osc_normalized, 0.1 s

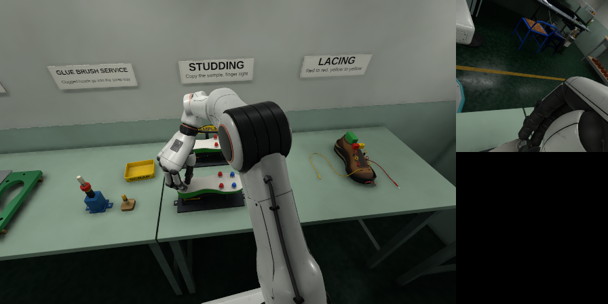R 557 184 149, 0 0 -100, -67 74 0, 5, tips 22 52 176, 34 78 178, 9 78 178, -15 59 86, -30 58 78. Base. Camera 24 139 761, 73 -17 -67, -22 -97 0

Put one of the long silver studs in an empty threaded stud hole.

[-0.003, 0.002, 0.002, -0.001, -0.006, -0.160, 1.00, -0.004, 0.024, -0.011, -0.005, -0.011, -0.004, -0.002, -0.008, 0.000, -0.005, 0.004, -0.010, 0.000, 0.000, 0.000, 0.000, 0.000, 0.000]
